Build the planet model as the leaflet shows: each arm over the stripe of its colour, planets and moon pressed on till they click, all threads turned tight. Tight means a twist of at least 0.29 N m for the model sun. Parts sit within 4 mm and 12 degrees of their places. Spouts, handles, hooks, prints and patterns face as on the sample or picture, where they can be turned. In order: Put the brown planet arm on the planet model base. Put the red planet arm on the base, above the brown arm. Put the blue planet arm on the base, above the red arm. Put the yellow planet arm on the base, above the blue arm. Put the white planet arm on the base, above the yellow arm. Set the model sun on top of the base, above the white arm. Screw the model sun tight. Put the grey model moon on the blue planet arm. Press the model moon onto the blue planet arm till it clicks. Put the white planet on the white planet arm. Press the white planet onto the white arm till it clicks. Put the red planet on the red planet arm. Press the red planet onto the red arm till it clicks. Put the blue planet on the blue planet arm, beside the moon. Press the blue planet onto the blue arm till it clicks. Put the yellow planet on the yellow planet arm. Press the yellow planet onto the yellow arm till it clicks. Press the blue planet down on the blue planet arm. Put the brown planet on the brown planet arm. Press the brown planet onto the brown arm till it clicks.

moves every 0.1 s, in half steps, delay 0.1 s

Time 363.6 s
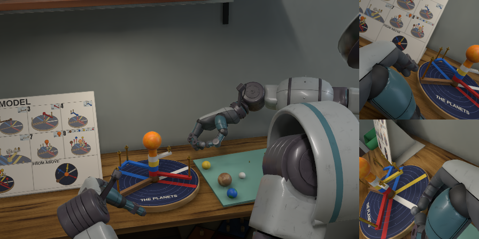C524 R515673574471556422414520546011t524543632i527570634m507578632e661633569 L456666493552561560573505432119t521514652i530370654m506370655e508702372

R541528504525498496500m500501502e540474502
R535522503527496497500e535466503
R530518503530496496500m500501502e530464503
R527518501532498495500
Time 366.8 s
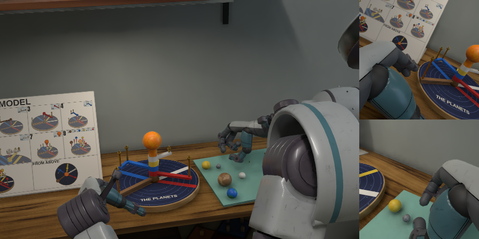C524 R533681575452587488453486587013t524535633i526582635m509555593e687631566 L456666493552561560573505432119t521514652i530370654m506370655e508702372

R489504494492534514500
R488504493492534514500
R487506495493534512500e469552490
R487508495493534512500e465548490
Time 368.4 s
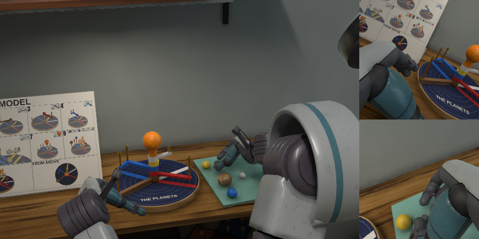C524 R525686573431569522530500595013t524535633i526582635m509555593e664667556 L456666493552561560573505432119t521514652i530370654m506370655e508702372

R498530499
R498528499
R498516499
hold
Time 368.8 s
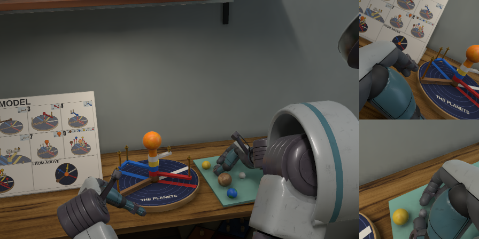C524 R524690573431569522530499595013t524535633i526582635m509555593e665670554 L456666493552561560573505432119t521514652i530370654m506370655e508702372

hold
R500504500
Rm499500500
Rt500501500i500498500
Rt500505500i501495500
R502504501t499504500
Ri500495500m501500500
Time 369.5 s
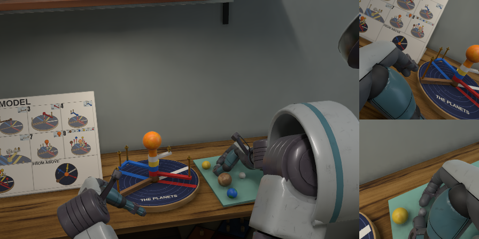C524 R525691573431569522530499595009t525538633i526579635m508555593e665670554 L456666493552561560573505432119t521514652i530370654m506370655e508702372

Ri500495500
R500502500t499501500i500495500
Rt499503500i501495500e500496504
Rt499499500i500499500
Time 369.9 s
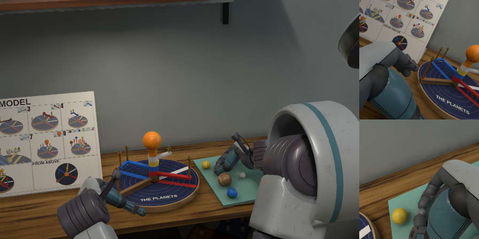C524 R525691573431569522530499595004t525539633i527573636m509555593e665670554 L456666493552561560573505432119t521514652i530370654m506370655e508702372

Rt499501499i500499498m500500499
Rt500502499i501498498m500499496
Rt500503499i501497499
Rm500500496
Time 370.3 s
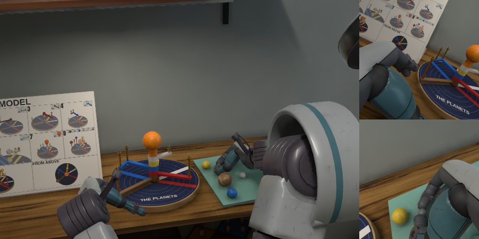C524 R525691573431569522530499595003t525540633i527572635m509554590e665669555 L456666493552561560573505432119t521514652i530370654m506370655e508702372

Ri500498500m500500496
Rm500500496
Rt500503499m500500497
Ri500497499m500501497
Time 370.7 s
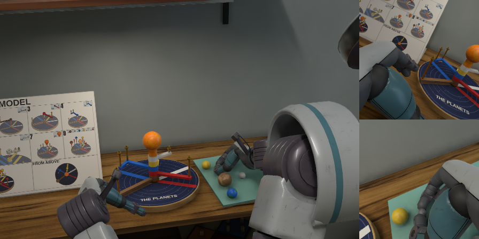C524 R525691573431569522530499595003t525540633i527572635m509554585e665669555 L456666493552561560573505432119t521514652i530370654m506370655e508702372

R500496500
R500490500
R500486500497498496500t500502500i500498500
R500484500497494494500t500502500m500500501
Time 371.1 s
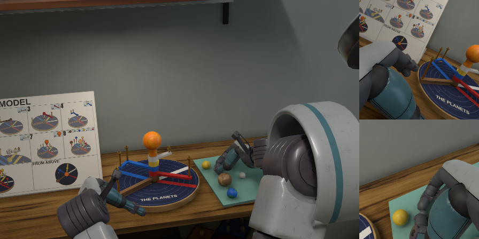C524 R525689573431569522530500595001t525541632i527570635m509555583e665669555 L456666493552561560573505432119t521514652i530370654m506370655e508702372

R501486503495484484500i500498499m500500502e505460521
R504488505495478477500t500502500e508446527
R506490506495474472500t499501501i500499501m500499509e507442529
R507494504496474470500t499504501i500497501e503444527
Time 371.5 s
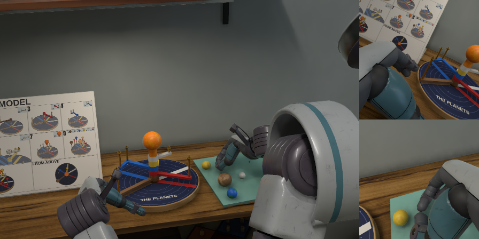C524 R526687573439578512519500598000t525543632i528568634m509555585e665662559 L456666493552561560573505432119t521514652i530370654m506370655e508702372

R506492506496474470500t499505501
R506494506496474470500t500505500
R506496506499474472500t500505500i500499500
R504496502501484482500t500500499
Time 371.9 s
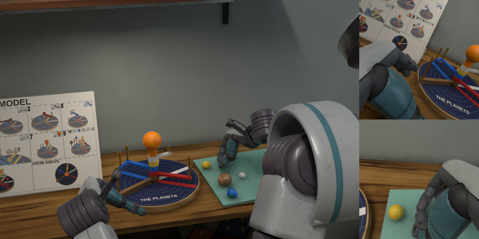C524 R527686574454589501502500600000t524548633i528566636m509554592e665651564 L456666493552561560573505432119t521514652i530370654m506370655e508702372

Rt500501499i500497499m500500498
R500500500m500500496
Rt501503499i501497498
R500500500t501502499i501498499m500500496
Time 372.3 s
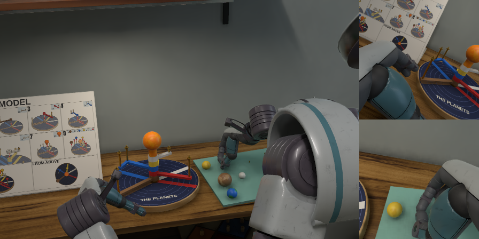C524 R528686574462592498494500600000t524548633i528565635m509554590e665647565 L456666493552561560573505432119t521514652i530370654m506370655e508702372

Ri500498499m500500497
hold
Ri500498499m500500499
hold
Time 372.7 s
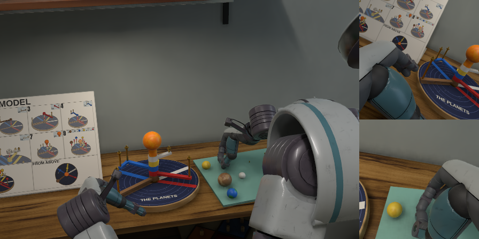C524 R528686574461592498495500600000t524548633i528565635m509554586e665647565 L456666493552561560573505432119t521514652i530370654m506370655e508702372

hold
hold
Rt500501499i500499499
hold
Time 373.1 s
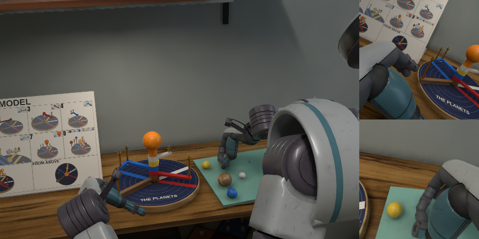C524 R528686574461592498495500600000t524548633i528565635m509554586e665647565 L456666493552561560573505432119t521514652i530370654m506370655e508702372

R500500500501500498500
R501498498502500488500t500498500i500503500m500500501
R502496496503500474500t500492501i499510501m500500503
R501494494503500465500t500488501i498515500
R501494494504500463500m500500506e439452515
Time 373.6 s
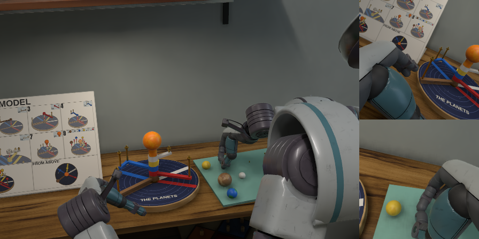C524 R529686574470595499495499600000t524545633i528569635m509554587e660644566 L456666493552561560573505432119t521514652i530370654m506370655e508702372

R503496495504500463500t500495500
R505496496506500464500
R504498493506500464500
R501498494504500463500e436458504
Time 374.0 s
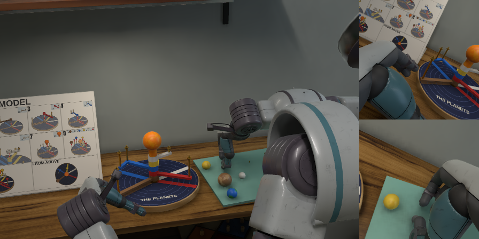C524 R531685573496600502494497600011t524536633i526581635m509554593e648636569 L456666493552561560573505432119t521514652i530370654m506370655e508702372

R498504495504500463500e435446503
R496510498505500466500e436438501
R498508499503500479500e457456499
R500502500500500491500
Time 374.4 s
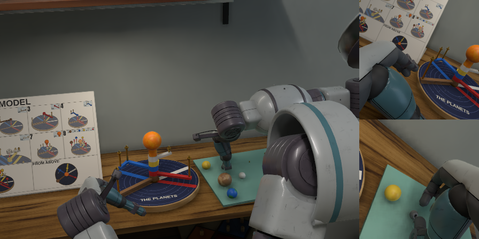C524 R532686572521598506493496600011t524536633i526581635m509554593e634625569 L456666493552561560573505432119t521514652i530370654m506370655e508702372

hold
hold
R499512502502502501500e496496500
R497522501502504501500e491492500
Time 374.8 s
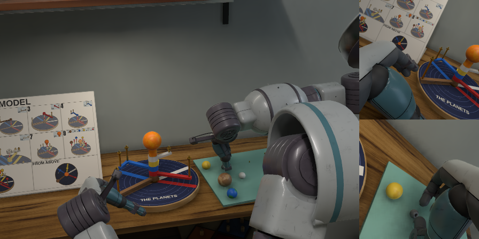C524 R532686572525597506493496600011t524536633i526581635m509554593e632623569 L456666493552561560573505432119t521514652i530370654m506370655e508702372

R497522501e493488501
R499512502e497484501
Re497488501
R501502498
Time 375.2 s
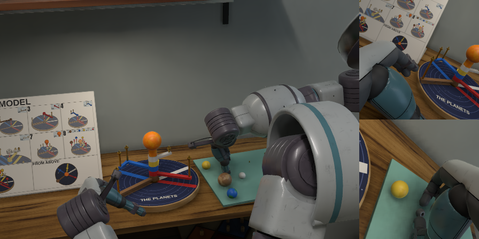C524 R532690572525597506495495600011t524536633i526581635m509554593e630620569 L456666493552561560573505432119t521514652i530370654m506370655e508702372

hold
hold
Rt500501500i500499500
Rt500505500i500496500
hold
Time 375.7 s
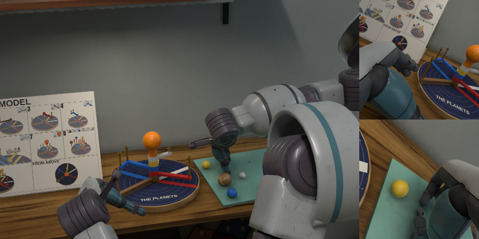C524 R532690572525597506494495600010t524537633i526581635m509554593e630620569 L456666493552561560573505432119t521514652i530370654m506370655e508702372

Ri500496500
Ri500496501
Rt500501501i500496501
Rt500502500i500495500
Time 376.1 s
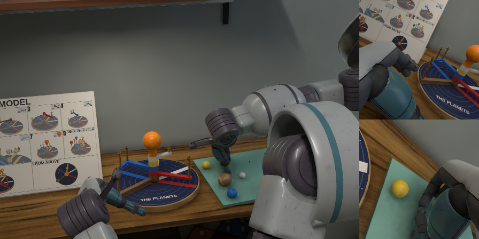C524 R532690572525597506494495600003t524541633i526576635m509554593e630620569 L456666493552561560573505432119t521514652i530370654m506370655e508702372

R500504500500500500500t500499499i500499499m500500499
Rt500500499m500500497
Rt500502499i500498499m500499496
Ri500498500m500500496
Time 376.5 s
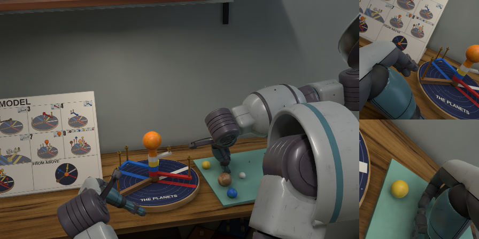C524 R532690572524597507495495600003t524541633i527574635m509554593e630620569 L456666493552561560573505432119t521514652i530370654m506370655e508702372

Rm500500497
Rt501502500m500501497
Ri500499500
Rt500501500m500500501
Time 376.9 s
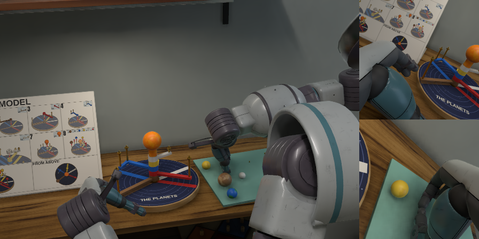C524 R532690572524597507495495600002t524542633i527574635m509554587e630620569 L456666493552561560573505432119t521514652i530370654m506370655e508702372

R500504500t500499500i500501500
hold
R502504501t500498500i500501500
R504502500t500498500i500502500
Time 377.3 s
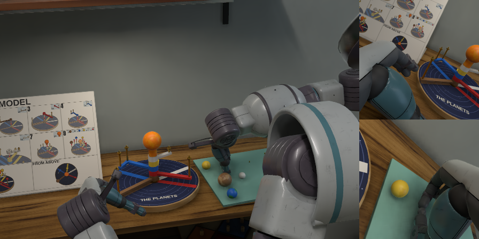C524 R532690572524597507495495600003t524541633i527574634m509554588e630620569 L456666493552561560573505432119t521514652i530370654m506370655e508702372

R506500501t500496500i499504500
Rt500496500
Ri499503500
Rt500499500i500501500
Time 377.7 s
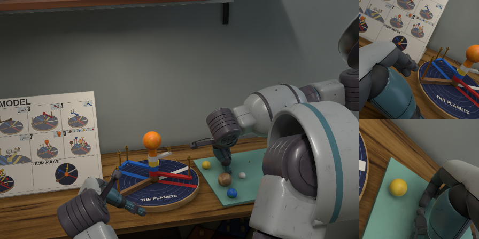C524 R533690572524597506494495600008t524537632i526578634m509554588e631620569 L456666493552561560573505432119t521514652i530370654m506370655e508702372

hold
Ri500499500
hold
Rt501501501i500500501m499500505
Rt500505501i500497501
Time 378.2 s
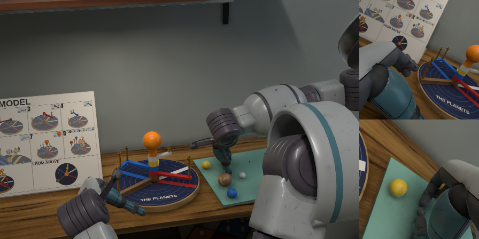C524 R533690572525597506494495600009t524537632i526578634m509554588e631620569 L456666493552561560573505432119t521514652i530370654m506370655e508702372

Ri500496501
R500502500t500504500i500495500
Rt500503500i500495500
Rt500499499i500499499
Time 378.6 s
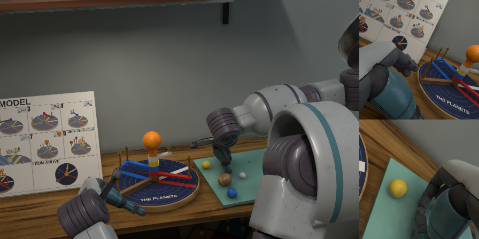C524 R533690572524597507495495600003t524541633i527575635m508554593e631620569 L456666493552561560573505432119t521514652i530370654m506370655e508702372

Rt501500499i500499499m501500497
Rt501502499i501498499m501500496
Ri500498500m500500496
Rm500500496
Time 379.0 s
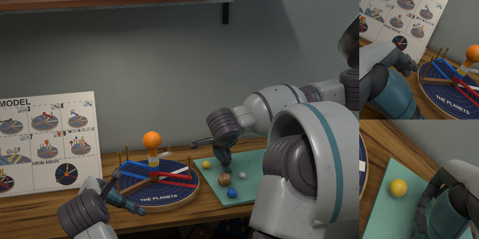C524 R533690572524597507495495600003t524541633i527574635m509554590e631620569 L456666493552561560573505432119t521514652i530370654m506370655e508702372

hold
hold
R500498500m500500499
R500494500
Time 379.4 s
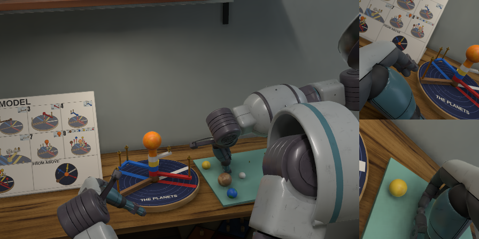C524 R533690572524597507495495600003t524541633i527574635m509554586e631620569 L456666493552561560573505432119t521514652i530370654m506370655e508702372

R500488500
R500486500i500498500
R500490500
Ri500498499
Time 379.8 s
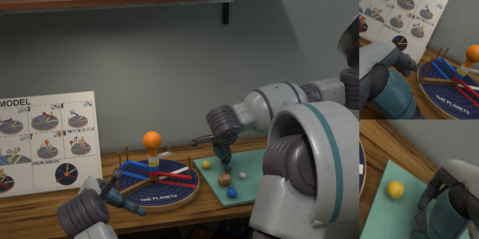C524 R533688572524597506495495600001t524542633i527573636m509554586e631619569 L456666493552561560573505432119t521514652i530370654m506370655e508702372

Rt500502500
hold
hold
R500502500t500500499i500499500
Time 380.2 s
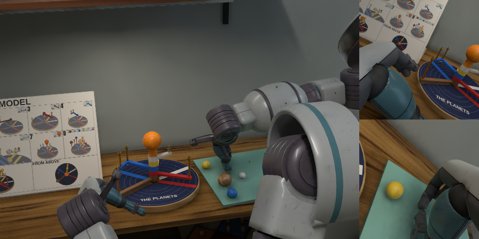C524 R533688572525597506495495600001t524542633i527573635m509554586e631619569 L456666493552561560573505432119t521514652i530370654m506370655e508702372

Rt500499500i500501500
hold
Rt500498500i500501500
Rt500498500i500502500m500500501
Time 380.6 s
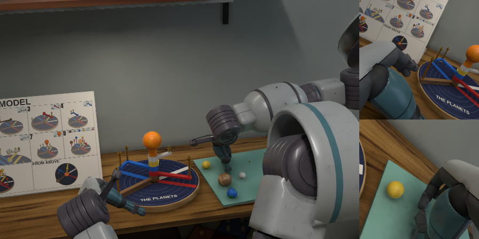C524 R533688572525597506494495600002t524542633i527574635m509554586e631619569 L456666493552561560573505432119t521514652i530370654m506370655e508702372

Rt500494500i499506500m500500504
Rt500493500i499508500m500500505
Rt500495500m500500505
hold
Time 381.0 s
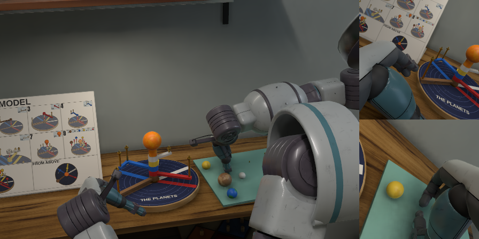C524 R533688572525597506494495600012t524535633i526581635m509554590e631619569 L456666493552561560573505432119t521514652i530370654m506370655e508702372

hold
hold
hold
Rm500500501
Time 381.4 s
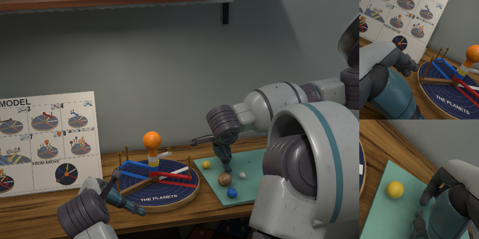C524 R533688572525597506494495600014t524534633i526582635m509554592e631619569 L456666493552561560573505432119t521514652i530370654m506370655e508702372

hold
hold
hold
hold
R521500512
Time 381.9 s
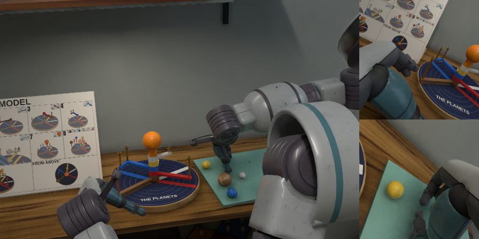C524 R533688572525597506494495600014t524534633i526582635m509554593e631619569 L456666493552561560573505432119t521514652i530370654m506370655e508702372

R540502519e539492508
R530508516
R510512508
R495512502
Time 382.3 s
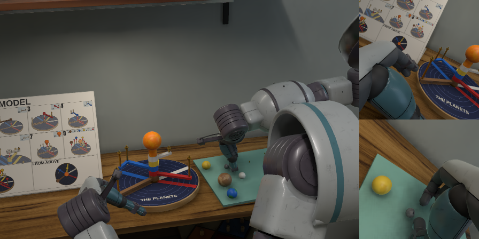C524 R538689575524597506495495600014t524534633i526582635m509554593e637618570 L456666493552561560573505432119t521514652i530370654m506370655e508702372

R491504504
R492500507
R492498507
R492500507
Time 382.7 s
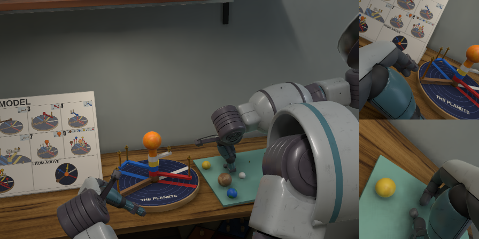C524 R537690576525597506495495600014t524534633i526582635m509554593e636619570 L456666493552561560573505432119t521514652i530370654m506370655e508702372

R492500507
R492500507
R492500507
hold
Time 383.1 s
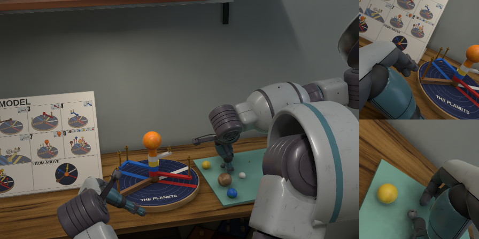C524 R535690578525597506494495600014t524534633i526582635m509554593e634619570 L456666493552561560573505432119t521514652i530370654m506370655e508702372

hold
hold
hold
hold
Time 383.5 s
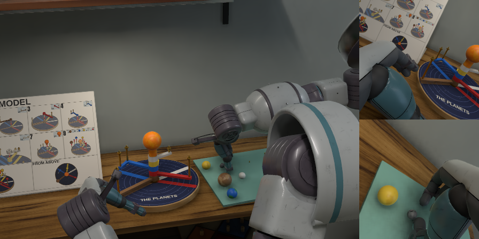C524 R534690578525597506494495600014t524534633i526582635m509554593e634619570 L456666493552561560573505432119t521514652i530370654m506370655e508702372

R495500488
R490500476
R480500478
R470498488e467496493
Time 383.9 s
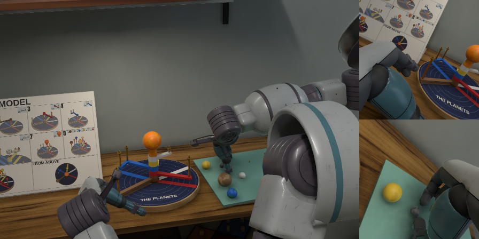C524 R533690575524597506495495600014t524534633i526582635m509554593e633620570 L456666493552561560573505432119t521514652i530370654m506370655e508702372

R467500502
R471500511
R484500509
hold
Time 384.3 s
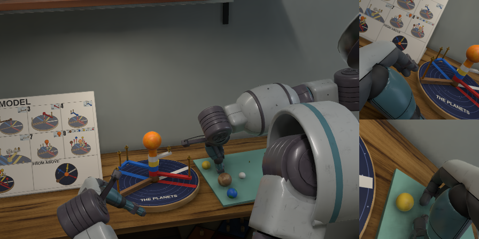C524 R527690575525597506495495600014t524534633i526582635m509554593e627619568 L456666493552561560573505432119t521514652i530370654m506370655e508702372

hold
hold
R503500504
R505502507
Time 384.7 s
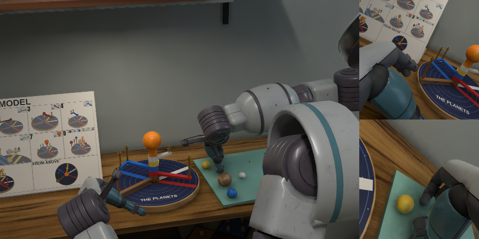C524 R527690576525597506494495600014t524534633i526582635m509554593e626619568 L456666493552561560573505432119t521514652i530370654m506370655e508702372

R509500509
R509500509
R507500508
R506500506
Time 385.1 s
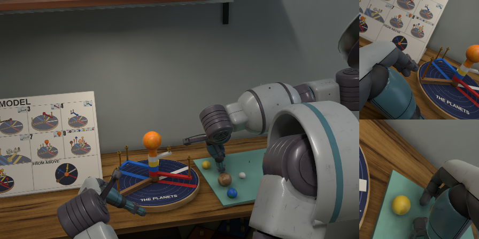C524 R528690578524597506495495600014t524534633i526582635m509554593e628619569 L456666493552561560573505432119t521514652i530370654m506370655e508702372

R508494498
R513488489
R521486487
R526490494
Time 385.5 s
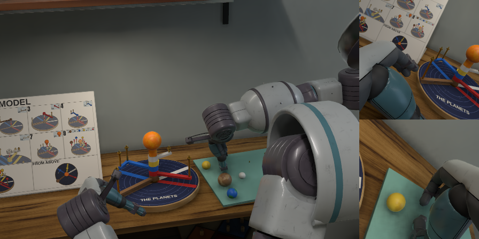C524 R530688577524597507494495600014t524534633i526582635m509554593e630619569 L456666493552561560573505432119t521514652i530370654m506370655e508702372

R519496499
Re508494502
hold
hold
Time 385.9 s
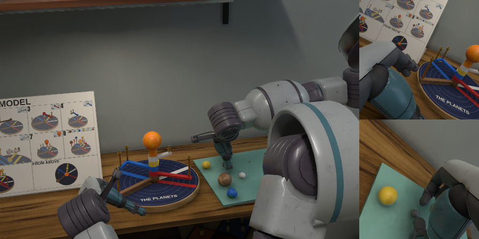C524 R534687576524597507494495600014t524534633i526582635m509554593e633618570 L456666493552561560573505432119t521514652i530370654m506370655e508702372

hold
hold
R502506501
R503512504
R503512504
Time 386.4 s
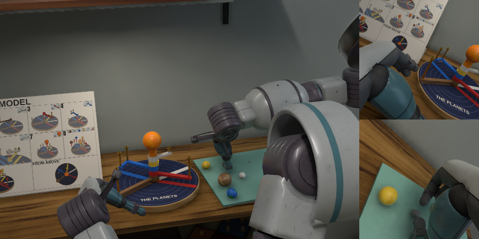C524 R534688576524597506494495600014t524534633i526582635m509554593e633618570 L456666493552561560573505432119t521514652i530370654m506370655e508702372

R500508504
R499504506
R499502506
R498500508
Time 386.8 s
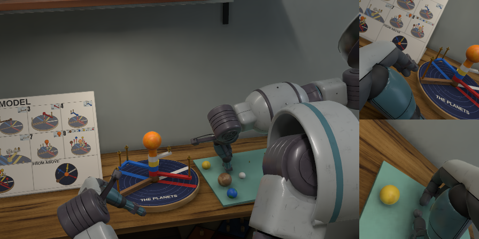C524 R534690577525597506494495600014t524534633i526582635m509554593e633619570 L456666493552561560573505432119t521514652i530370654m506370655e508702372

R498500508
hold
hold
hold
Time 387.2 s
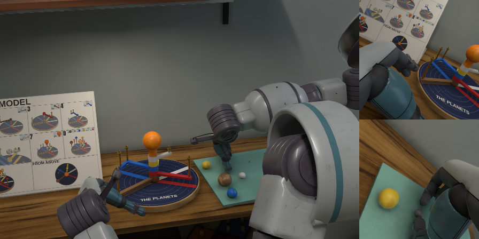C524 R534690579525597506495495600014t524534633i526582635m509554593e633619570 L456666493552561560573505432119t521514652i530370654m506370655e508702372

hold
R499494497t500501500i500499500
R499488497t500503499i500496498m500500498
R501484498501498498500t500501500i500499500m500501500
